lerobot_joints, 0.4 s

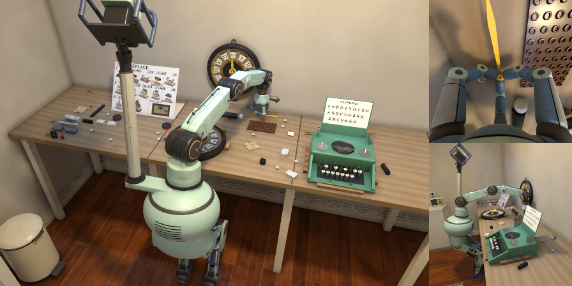R joints 19 59 39 4 72 -165, 632 -224 805, 1 0 -100, -82 57 -1, 9, tips 0 -13 132, 11 7 132, -11 6 132. Torso joints 182. Base. Camera -1045 -431 1858, 77 23 -60, 27 -96 -2
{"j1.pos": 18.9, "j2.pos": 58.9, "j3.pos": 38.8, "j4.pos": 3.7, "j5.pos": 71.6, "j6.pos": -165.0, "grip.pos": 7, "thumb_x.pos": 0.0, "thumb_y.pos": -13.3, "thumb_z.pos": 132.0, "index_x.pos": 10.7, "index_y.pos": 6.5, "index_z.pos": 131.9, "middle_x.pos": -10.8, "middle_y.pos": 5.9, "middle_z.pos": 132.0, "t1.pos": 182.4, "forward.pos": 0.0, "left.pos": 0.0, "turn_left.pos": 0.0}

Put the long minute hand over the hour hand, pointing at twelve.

{"j1.pos": 18.5, "j2.pos": 45.4, "j3.pos": 58.1, "j4.pos": 3.7, "j5.pos": 66.1, "j6.pos": -144.1, "grip.pos": 0, "thumb_x.pos": 0.0, "thumb_y.pos": -10.3, "thumb_z.pos": 130.4, "index_x.pos": 6.3, "index_y.pos": 3.6, "index_z.pos": 129.3, "middle_x.pos": -7.0, "middle_y.pos": 3.5, "middle_z.pos": 129.1, "t1.pos": 182.4, "forward.pos": 0.0, "left.pos": 0.0, "turn_left.pos": 0.0}
